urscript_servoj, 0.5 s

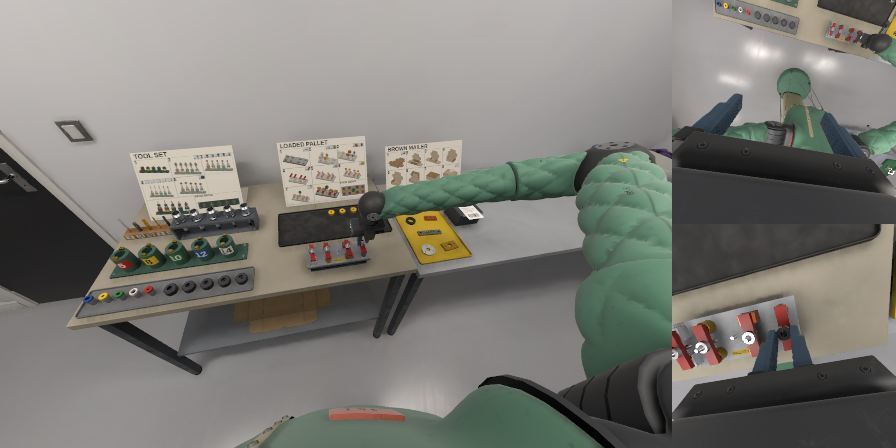R joints 86 51 -111 120 -118 67 -104, 664 -209 101, 21 0 -98, 1 -100 0, 19. L joints 161 54 -105 112 -35 113 -116, 420 262 870, 0 0 -100, 0 -100 0, 110. Torso joints 830. Base. Head -10 45. Camera 142 -14 741, 69 -12 -71, -17 -98 0
servoj([1.4950, 0.8920, -1.9445, 2.0914, -2.0600, 1.1631, -1.8133]) # right
rq_move(212) # right
servoj([2.8094, 0.9349, -1.8409, 1.9497, -0.6032, 1.9674, -2.0197]) # left
rq_move(0) # left
set_torso([0.830])
set_base([0.000, 0.000, 0.0000])
set_head([-0.1745, 0.7844])

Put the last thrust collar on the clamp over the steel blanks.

servoj([1.4761, 0.8867, -1.9492, 2.0804, -2.0799, 1.1513, -1.8083]) # right
rq_move(255) # right
set_base([0.000, 0.000, -0.0001])
